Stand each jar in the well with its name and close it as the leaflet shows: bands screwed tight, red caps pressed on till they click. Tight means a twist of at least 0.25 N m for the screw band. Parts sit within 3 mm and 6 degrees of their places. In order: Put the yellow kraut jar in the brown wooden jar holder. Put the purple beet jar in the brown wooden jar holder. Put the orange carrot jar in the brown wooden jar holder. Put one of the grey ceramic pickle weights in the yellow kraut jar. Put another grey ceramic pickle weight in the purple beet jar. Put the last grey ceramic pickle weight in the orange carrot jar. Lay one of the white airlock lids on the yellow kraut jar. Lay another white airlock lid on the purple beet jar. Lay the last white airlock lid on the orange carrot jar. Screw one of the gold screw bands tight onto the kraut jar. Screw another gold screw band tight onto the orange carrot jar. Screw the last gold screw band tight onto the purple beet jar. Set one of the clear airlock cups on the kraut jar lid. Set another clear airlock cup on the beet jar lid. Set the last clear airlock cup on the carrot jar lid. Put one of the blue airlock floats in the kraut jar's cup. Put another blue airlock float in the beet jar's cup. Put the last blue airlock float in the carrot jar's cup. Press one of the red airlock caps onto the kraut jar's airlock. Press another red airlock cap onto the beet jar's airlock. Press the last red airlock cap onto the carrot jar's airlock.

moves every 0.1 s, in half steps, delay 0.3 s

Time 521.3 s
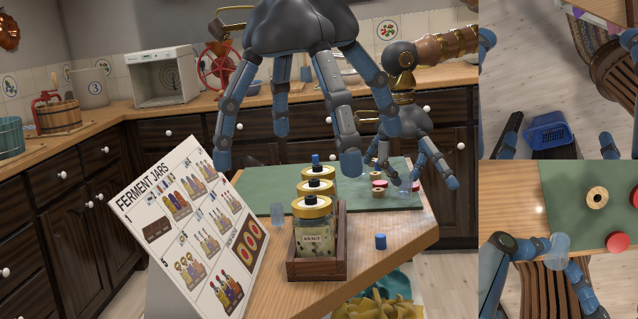C515 R584600530500600500591500542031t500474679i641500661m500524679r357500660e687508537 L513535393500600500477500597195t500610679i610500679m500390679r390500679e609500414

hold
hold
Rt500501500
Rm500498499
hold
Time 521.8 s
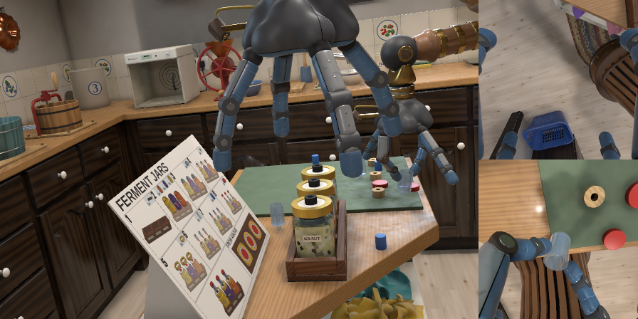C515 R584598530500600500591500542030t500474679i641500661m500523679r359500662e687508537 L513535393500600500477500597195t500610679i610500679m500390679r390500679e609500414

hold
Rt500504498i500500501m500495497
Rt500507497i497500503m500490496r504500503
Rt500509496i492500506m500488494r508500506
Rr508500506
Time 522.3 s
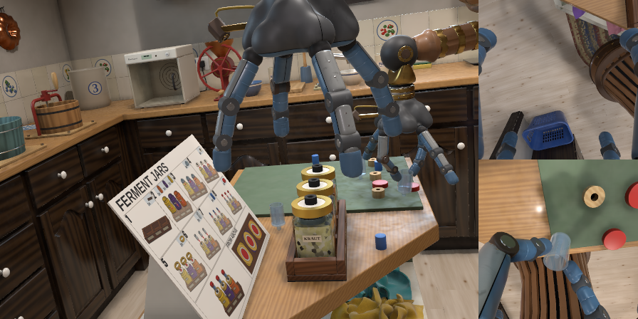C515 R584598530500600500591500542028t500475679i641500661m500523678r359500662e687508537 L513535393500600500477500597195t500610679i610500679m500390679r390500679e609500414

Ri492500506m500488494r508500506
Ri492500505r508500505
R501496501i492500505r508500505
R501486501i492500505r508500505e499500507
R501472499i492500505r508500504
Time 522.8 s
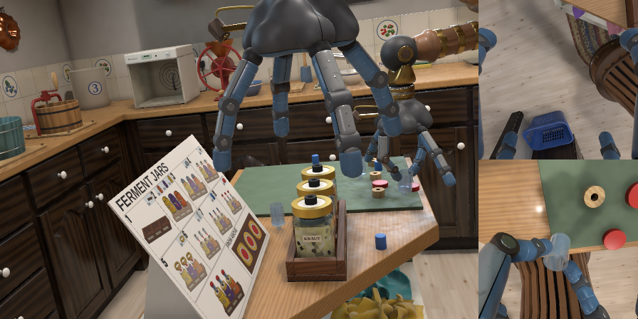C515 R584598530500600500591500542027t500476679i634500667m500522678r367500668e687508537 L513535393500600500477500597195t500610679i610500679m500390679r390500679e609500414

R494458492500494500500i491500505r506500503
R481448482500484500500
R459446462501466499500i497500501r505500502
R438448443503448494500i497500501
R425450433503438494500
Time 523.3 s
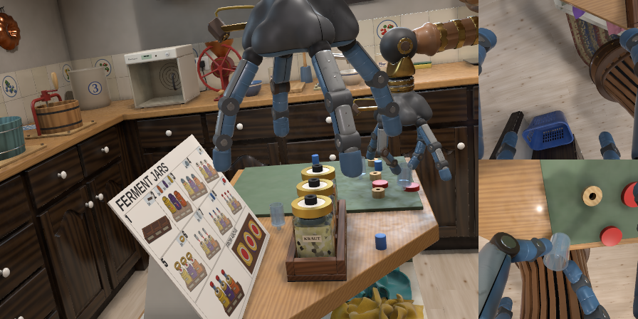C515 R584592530500600500590500543027t500475679i622500675m500522678r379500675e687508538 L513535393500600500477500597195t500610679i610500679m500390679r390500679e609500414

R421452429501436493500
R421454426501436490500
R421456426501434490500
R421458426500434492500
R420462428498436490500
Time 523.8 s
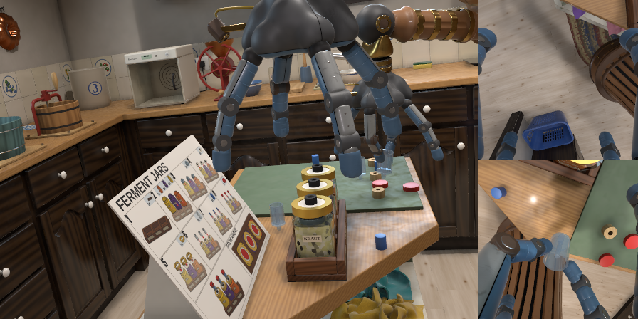C515 R567578515503600502559496580027t500475679i617500677m500522678r383500676e666515539 L513535393500600500477500597195t500610679i610500679m500390679r390500679e609500414

R418464429497436489500
R424468432495438490500
R446478452497456494500
R469488474497476497500
R482494484496484499500
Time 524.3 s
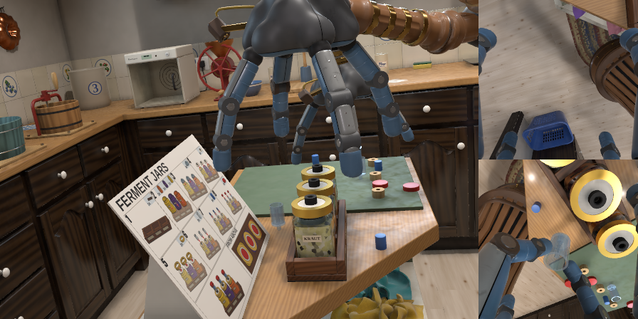C515 R544567494510599507499493600027t500475679i617500677m500522678r383500677e631517531 L513535393500600500477500597195t500610679i610500679m500390679r390500679e609500414

R482494484497486500500
R482496484499486499500
R481494482499486499500
R479494481499484499500
R478494480497484497500e456488503
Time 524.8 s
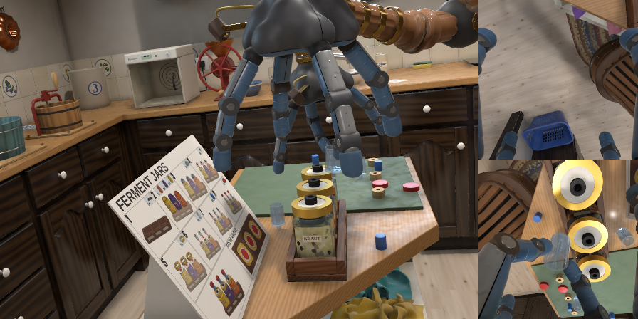C515 R534564486512599508471496596027t500475679i617500677m500522678r383500677e617514526 L513535393500600500477500597195t500610679i610500679m500390679r390500679e609500415

R463496469496472496500e434480501
R443498458494458495500e415468486
R450504459496464496500
R469510474497478497500
R488508489497490500500
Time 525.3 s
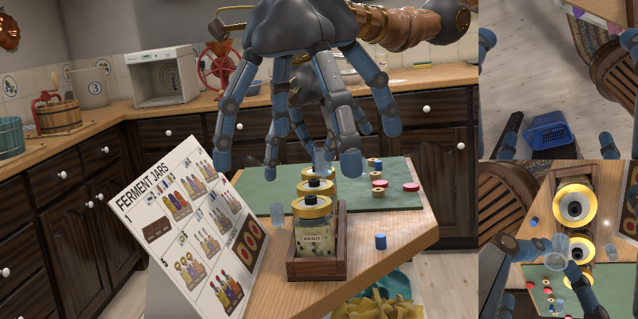C515 R526563479514599509453499588027t500475679i617500677m500522678r383500677e606511524 L513535393500600500477500597195t500610679i610500679m500390679r390500679e609500414

hold
hold
hold
R500500497500500500500
R500502492501500499500
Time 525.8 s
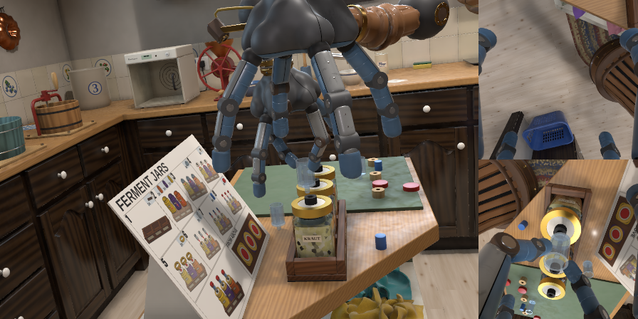C515 R518565473515598510437502577027t500475679i617500677m500522678r384500677e596507521 L513535393500600500477500597195t500610679i610500679m500390679r390500679e609500415

R501506493
R504510498
R506514503
R507518504
R506520505
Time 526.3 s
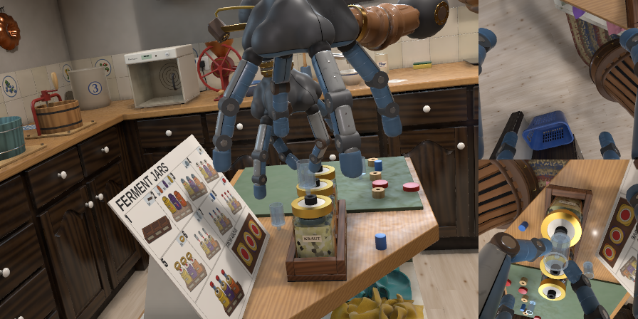C515 R518566472516598510437502577027t500475679i617500677m500522678r384500677e596506521 L513536393500600500477500597195t500610679i610500679m500390679r390500679e609500415

R506526505
hold
hold
hold
hold
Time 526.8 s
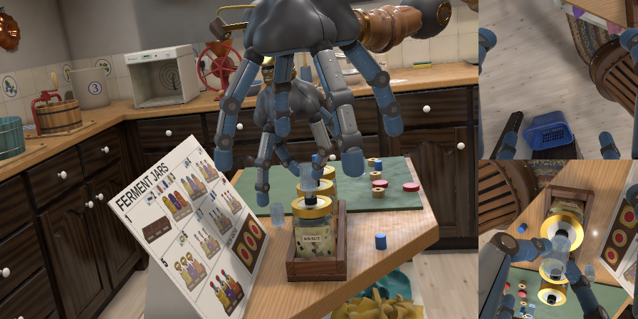C515 R519570472515598510437502577027t500475679i617500677m499522678r383500677e597507521 L513535393500600500477500597195t500610679i610500679m500390679r390500679e609500415

hold
hold
hold
R504498501
R503492500501500499500
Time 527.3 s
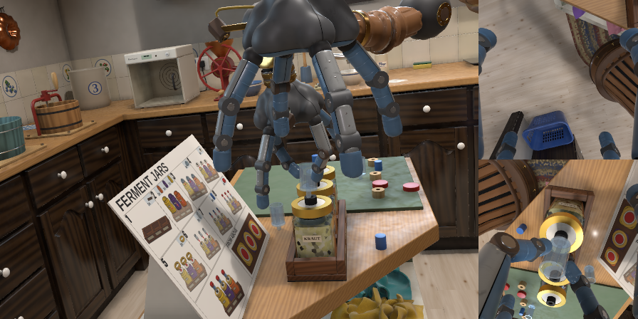C515 R519570472515598510437502577027t500475679i617500677m499522678r384500677e597507521 L513535393500600500477500597195t500610679i610500679m500390679r390500679e609500414

R499492499507498490500
R494494497512498484500
R497496497508500488500
hold
R504496501500500500500
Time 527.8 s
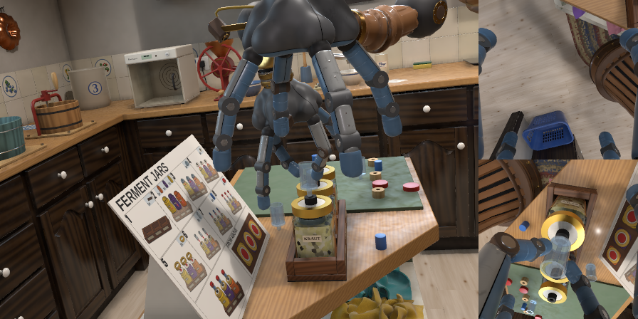C515 R519569472520597513436503577028t500475679i617500677m500522678r383500677e594506520 L513535393500600500477500597195t500610679i610500679m500390679r390500679e609500415

hold
R503498503
hold
hold
hold
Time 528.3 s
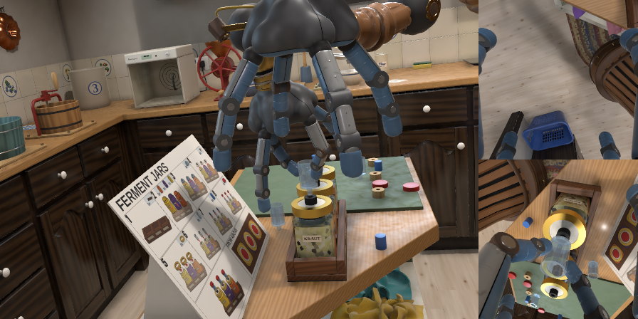C515 R518569472523596516436503577028t500475679i617500677m500522678r384500677e590503518 L513535393500600500477500597195t500610679i610500679m500390679r390500679e609500415

hold
R503498503
hold
hold
R504500501
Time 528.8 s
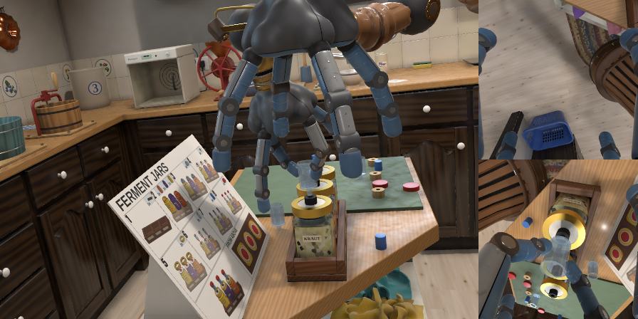C515 R518569472523596516436503577028t500475679i617500677m500522678r384500677e590503518 L513535393500600500477500597195t500610679i610500679m500390679r390500679e609500415

R504502501
R503506503
R503510503
hold
R503502500
hold
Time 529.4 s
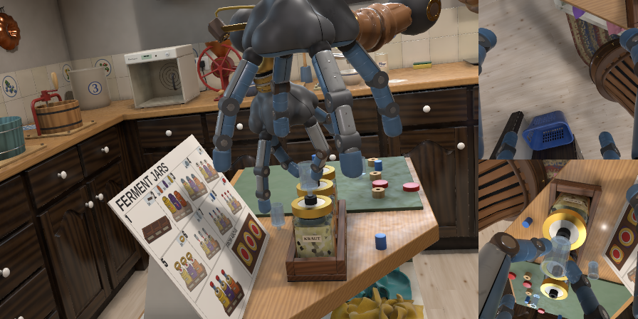C515 R519570472523596516436503577028t500475679i617500677m500522678r384500677e590504518 L513535393500600500477500597195t500610679i610500679m500390679r390500679e609500415

hold
hold
hold
hold
R503496500
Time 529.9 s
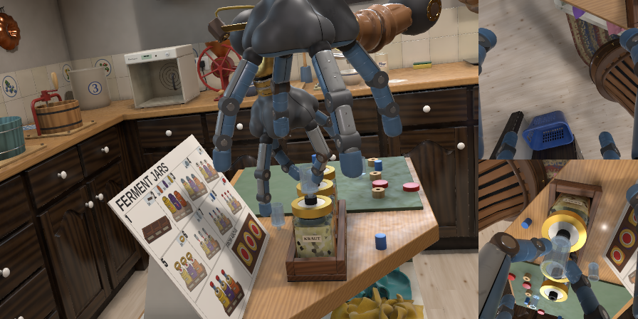C515 R519571472523596516436503577028t500475679i617500677m500522678r384500677e591504518 L513535393500600500477500597195t500610679i610500679m500390679r390500679e609500415

hold
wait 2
R501506499503498500500
R501514499506498500500
R503512500
R501508501
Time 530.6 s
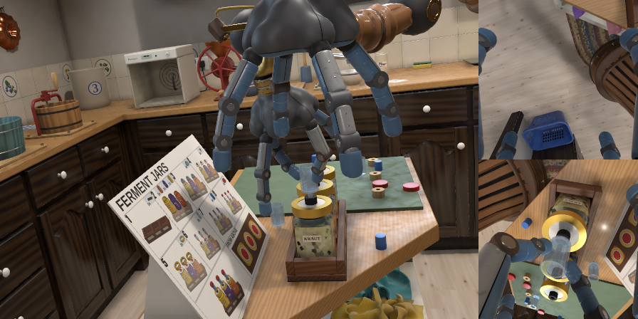C515 R519571472523596516436503577028t500475679i617500677m500522678r383500677e591504518 L513535393500600500477500597195t500610679i610500679m500390679r390500679e609500415

R503504503
hold
hold
hold
Rt500508496i499500500m501491496
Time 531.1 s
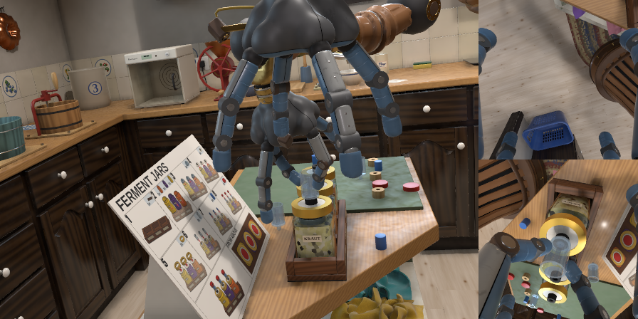C515 R519574472523595518436501577028t500475679i617500677m500522678r384500677e590503517 L513535393500600500477500597195t500610679i610500679m500390679r390500679e609500415

Rt500503499m500497499
Rt500499500i501500500m500501500
Rt500498500i501500500m500501500
Rt500498500m500502500
Rt500498500m500502500
